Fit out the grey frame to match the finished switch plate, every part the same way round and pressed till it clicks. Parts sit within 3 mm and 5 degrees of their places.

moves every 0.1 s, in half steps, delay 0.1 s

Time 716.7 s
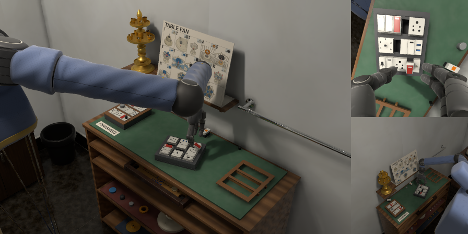C535 R520786619500600501538499592060t500458676i515540678m485540678e503666517

R497498501
hold
hold
hold
R487488499t500491500i500509500m500509500
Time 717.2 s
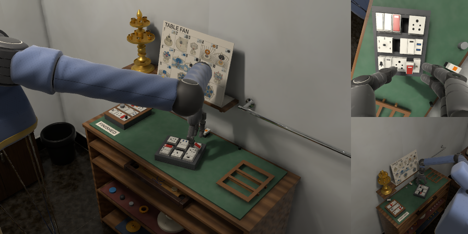C535 R520786619501600501538499592060t500458676i515540678m485540678e503667517

R472480497t500483500i500517500m500517500
R445484494t500476500i500524500m500524500e503486495
R424494490t500474500i500527500m500527500e504482500
R430512492t500472500i500526500m500527500e501496498
R449526495499500502500t500476501i500521501m500521501
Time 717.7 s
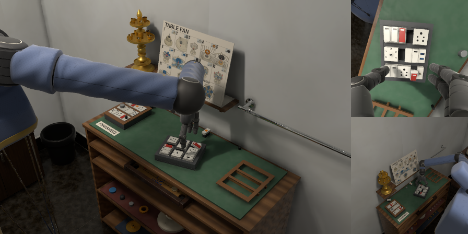C535 R510784618501600501538498593107t500434677i515564679m485564679e503663515

R472528497i500515500m500516500
R488520500t500495500i500510499m500510499
R496510500t500496499
Rt500497499
hold
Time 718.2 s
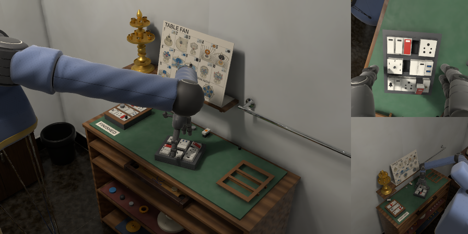C535 R503790618500600501538499593152t500410677i515589678m485590678e503666516

R498498499i500501500
hold
hold
R497496501
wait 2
Rt500496498i500504498m500505498
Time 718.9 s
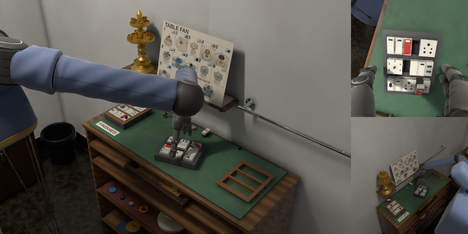C535 R503791618500600501538499593152t500407676i515591678m485590678e503666516

Rt500487491i500514492m500514492
Rt500478485i500523486m500523486
Rt500477482i500523484m500523484
Rt500485487
Ri500508494m500508494
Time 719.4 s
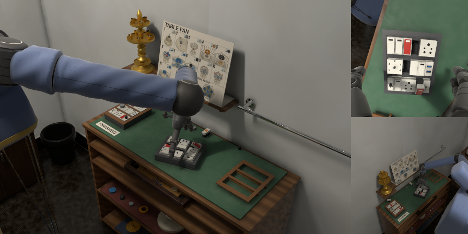C535 R503791618500600501538499593152t500385660i515613664m485613664e503666516

Rt500498498
hold
R497500501t500504505i500495503m500495503
R497512501t500512511i500487509m500487509
R499526502498502499500t500513511
R499536502t500508507i500490507m500490507
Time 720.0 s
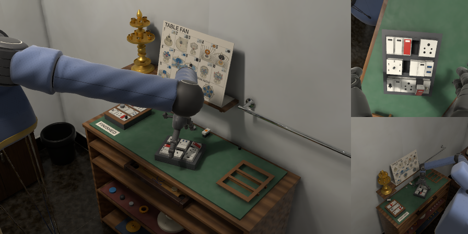C535 R503792618500600501538499593152t500385661i515614663m485614663e503667516

R498540503t500507504i500499499m500499499
R497534501t500502501i500497501m500497501
R497520498i500498501
Rm500498502
hold
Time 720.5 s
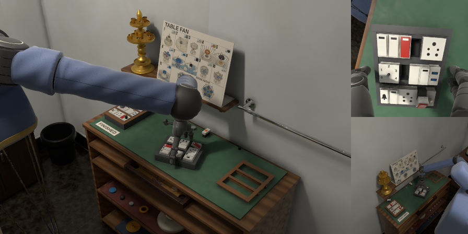C535 R503802618500600500539500592152t500395669i515604669m485604669e501672519

R497498501
R497498501
hold
hold
Rt500508505i500493505m500492505
Rt500511507i500489507m500488507
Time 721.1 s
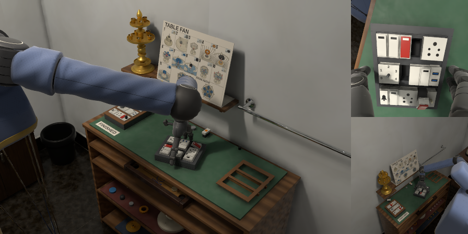C535 R503802618500600500539500592152t500395669i515603670m485603670e501672519

Rt500511507i500489507m500488507
Rt500510504i500490504m500490504
Rt500502501i500498501m500499501
Rt500509503i500493502m500494502
Rt500517506i500487504m500487504
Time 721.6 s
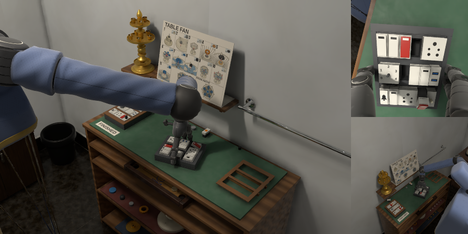C535 R503802618500600500539500592152t500406675i515593676m485593676e501672519

Rt500518506i500486505m500486505
Rt500524508i500480507m500480507
Rt500521507i500482506m500482506
R493498503t500519506i500484505m500484505
R489498507t500519506i500485505m500485505
R482498515t500519506
R471498524t500518506i500487504m500487504
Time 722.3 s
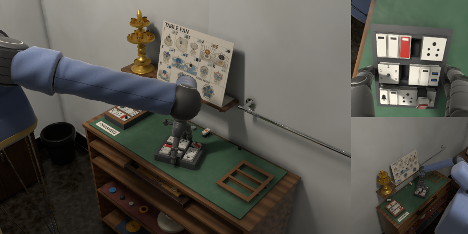C535 R502802619501600500539500592152t500406675i515591677m485591677e501673520

R465498530t500517506i500488504e497506531
R464498532m500488504e498504534
R465498530t500516506i500489504m500489504
R465498530t500515506i500490504
R465498530i500490503m500490503
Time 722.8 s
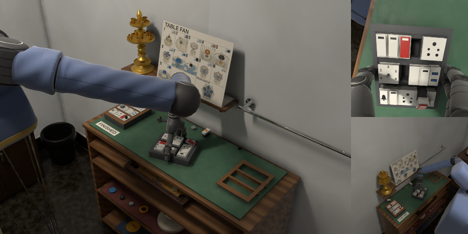C535 R495802626500600500539500592152t500406675i515591677m485591677e501674526

R465498530m500490504
R464498532t500518506i500488504m500488504
R465498530
R465498530i500489504
R468498529t500517506
